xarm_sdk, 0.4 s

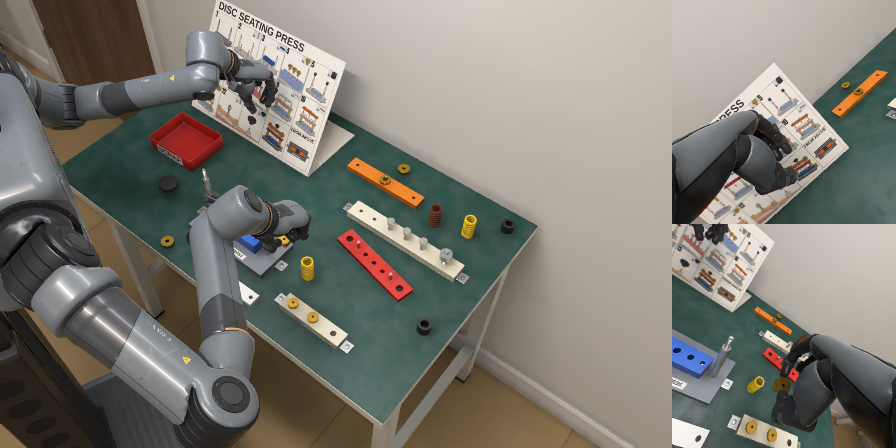R 459 -114 191, 0 1 -100, 96 26 1, 9, tips 17 27 108, 25 61 110, 6 45 64, -14 42 57. L 570 259 205, 1 0 -100, -97 -26 -1, 20, tips 17 -28 124, 25 -65 124, 6 -65 124, -13 -40 67. Base. Camera 182 -833 1222, 29 54 -79, 88 -47 0
right.set_servo_cartesian([458.9, -113.6, 191.2, 179.7, -0.3, 105.3])
right.set_gripper_position(83)
right.move_thumb(17.4, 27.2, 108.1)
right.move_index(25.2, 60.9, 109.6)
right.move_middle(5.6, 45.2, 64.2)
right.move_ring(-13.5, 42.4, 57.1)
left.set_servo_cartesian([570.1, 258.5, 204.9, -179.7, -0.3, -75.1])
left.set_gripper_position(179)
left.move_thumb(17.0, -28.5, 123.7)
left.move_index(25.2, -65.5, 124.4)
left.move_middle(5.6, -65.0, 124.4)
left.move_ring(-13.1, -39.9, 66.7)
base.move(0.0, 0.0, 0.0)

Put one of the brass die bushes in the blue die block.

right.set_servo_cartesian([440.2, -21.1, 218.8, 179.8, -0.3, 105.4])
right.set_gripper_position(0)
right.move_thumb(18.4, 30.4, 105.5)
right.move_index(25.1, 53.0, 105.2)
right.move_middle(5.6, 45.2, 63.4)
right.move_ring(-13.4, 42.4, 57.5)
left.set_servo_cartesian([570.1, 258.8, 204.7, -179.6, -0.4, -75.1])
left.set_gripper_position(180)
left.move_thumb(17.1, -28.3, 123.7)
left.move_index(25.6, -65.4, 124.0)
left.move_middle(5.6, -65.1, 124.3)
left.move_ring(-13.4, -40.7, 66.2)
